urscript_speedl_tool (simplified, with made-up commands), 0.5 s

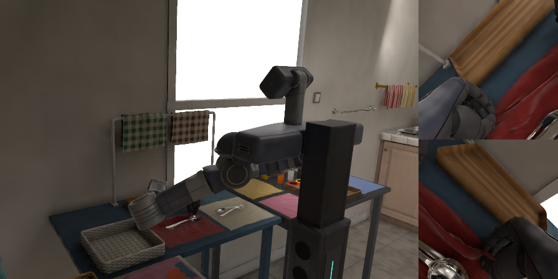R -48 692 1495, 1 100 -1, -73 1 68, 3, tips 16 42 122, 21 59 124, 4 61 125, -12 58 122, -28 60 110. L -222 692 1370, 2 100 -1, 45 -1 -89, 0, tips 16 -45 121, 21 -58 124, 4 -60 124, -12 -59 122, -27 -60 109. Base. Camera 706, 1 22 98, 100 -4 0

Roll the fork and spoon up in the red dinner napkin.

right: speedl(in_tool([0.000, -0.005, -0.001, 0.03, 0.00, 0.00]), a=5)
right: rq_move(255)
right: set_thumb([0.001, 0.013, -0.003])
right: set_index([-0.002, -0.006, -0.002])
right: set_middle([0.000, -0.006, -0.001])
right: set_ring([0.000, -0.003, 0.000])
right: set_little([0.002, -0.003, 0.000])
left: speedl(in_tool([0.001, 0.005, -0.001, -0.03, 0.00, 0.01]), a=5)
left: rq_move(255)
left: set_thumb([-0.001, -0.005, -0.001])
left: set_index([-0.001, 0.004, -0.003])
left: set_middle([0.000, 0.002, 0.000])
left: set_ring([0.000, 0.004, 0.000])
left: set_little([-0.001, 0.006, 0.000])
set_base([0.000, 0.000, 0.000])
